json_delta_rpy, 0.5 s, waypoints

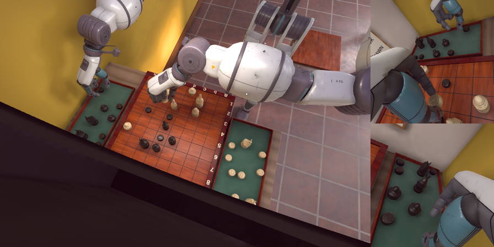R 723 -534 83, 0 0 -100, 99 -15 0, 19, tips 21 30 153, 22 86 155, 9 54 93. L 633 -241 139, -1 0 -100, -73 68 0, 11, tips 22 -35 153, 24 -79 155, 9 -54 86. Base. Camera 890 30 754, -31 -21 -93, -53 85 -1

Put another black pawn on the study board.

{"right": {"position": {"x": -14.0, "y": -58.8, "z": -26.2}, "rotation": {"roll": 0.0, "pitch": -0.6, "yaw": 1.2}, "grip": 0.17, "thumb": {"thumb_x": 0.4, "thumb_y": 0.4, "thumb_z": 0.0}, "index": {"index_x": -0.5, "index_y": -0.2, "index_z": -0.1}, "middle": {"middle_x": -0.1, "middle_y": 0.6, "middle_z": -0.8}}, "left": {"position": {"x": -4.5, "y": -78.2, "z": -52.6}, "rotation": {"roll": 0.1, "pitch": -1.4, "yaw": -0.4}, "grip": 0.00, "thumb": {"thumb_x": 0.7, "thumb_y": -4.8, "thumb_z": -0.9}, "index": {"index_x": 0.5, "index_y": 4.2, "index_z": -0.9}, "middle": {"middle_x": -0.1, "middle_y": 0.0, "middle_z": -0.2}}, "base": {"forward": 0.2, "left": 0.4, "turn_left": 0.0}}
